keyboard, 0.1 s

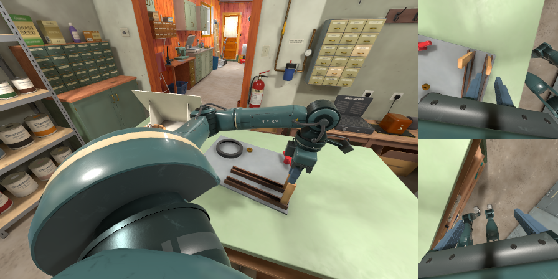R 389 310 -79, 0 100 0, 46 0 -89, 110. L 262 369 324, -1 100 0, -47 0 -88, 30. Base. Head 63 35. Camera 1389, 0 58 82, 100 0 0

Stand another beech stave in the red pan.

L> d1 f3 s1
